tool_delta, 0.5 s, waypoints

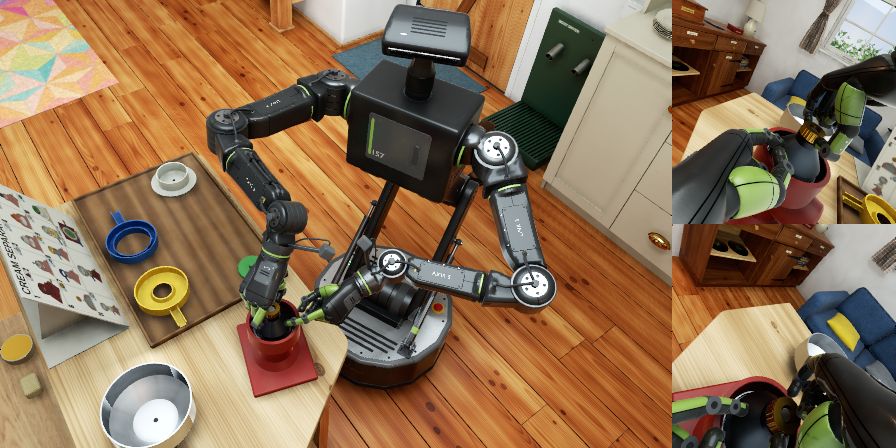R -104 1024 620, -1 100 1, -45 0 -89, 25, tips 17 19 106, 16 74 107, 7 43 74, -10 40 64, -21 39 58. L -44 1059 668, -88 42 21, 25 3 97, 0, tips 32 -78 95, 28 -110 121, 6 -40 64, -10 -37 59, -22 -38 54. Base. Camera 1965, 3 76 65, 100 -3 0

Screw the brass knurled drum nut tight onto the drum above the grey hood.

R503501500499501396501t499499501i500500500m500500500r500500501l500500501 L497505508496499499500t501500500i496513504m500500500r500500500l500501500 B500500500
